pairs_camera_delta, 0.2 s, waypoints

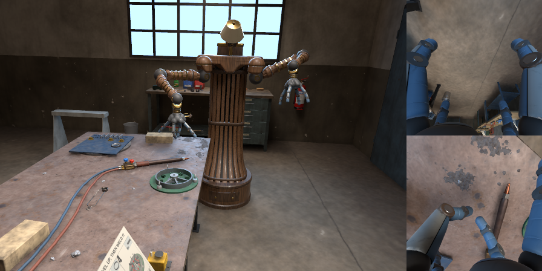R -198 2 2123, -3 95 31, -33 28 -90, 15, tips 0 -17 178, 146 0 157, 0 17 179, -146 0 158. L 699 -260 2182, 0 100 -1, 64 1 77, 195, tips 0 110 179, 110 0 179, 0 -110 179, -110 0 179. Base. Camera 1571, 3 -95 -31

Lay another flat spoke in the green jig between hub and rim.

R: position x=+0 y=+0 z=+0 grip=-1 thumb thumb_x=+0 thumb_y=+0 thumb_z=+0 index index_x=+0 index_y=+0 index_z=+0 middle middle_x=+0 middle_y=-1 middle_z=-1 ring ring_x=+0 ring_y=+0 ring_z=+0 | L: position x=+0 y=+0 z=+0 | base forward=-13 left=-56 turn_left=+2.2
